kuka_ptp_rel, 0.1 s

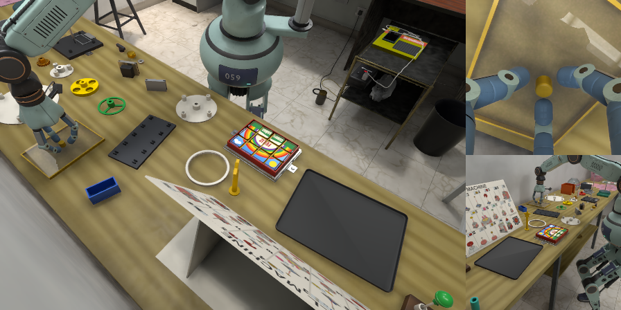R joints 43 59 54 8 59 -108, 462 -456 26, 1 0 -100, 48 88 1, 29, tips 0 -22 147, 19 11 147, -19 11 147. Torso joints 222. Base. Camera 919 45 609, -63 -3 -78, -10 99 4

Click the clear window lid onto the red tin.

GRIP(18.2)
